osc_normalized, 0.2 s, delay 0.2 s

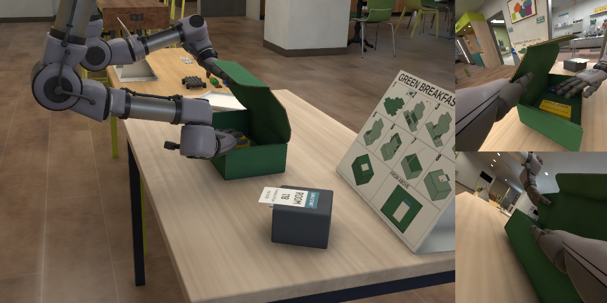R 305 -83 818, 25 40 -88, 63 63 46, 28, tips 56 103 75, 30 140 100, 5 154 102, -20 145 98, -44 119 89. L 392 114 926, -24 -40 -89, -72 68 -11, 30, tips 60 -103 73, 30 -142 98, 5 -154 102, -20 -145 97, -44 -122 85. Base. Camera -158 -1308 1345, 35 87 -35, 93 -37 1

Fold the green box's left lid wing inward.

[0.000, 0.000, 0.000, 0.000, 0.000, 0.000, 0.43, -0.006, 0.004, 0.000, 0.000, 0.000, 0.000, 0.000, 0.000, 0.000, 0.000, 0.000, 0.000, 0.000, 0.000, 0.000, 0.004, 0.050, -0.035, 0.000, 0.000, 0.000, 0.77, 0.000, 0.000, 0.000, 0.003, 0.000, -0.002, 0.000, 0.000, 0.000, 0.000, 0.000, 0.000, 0.000, 0.000, 0.000, 0.000, 0.000, 0.000]
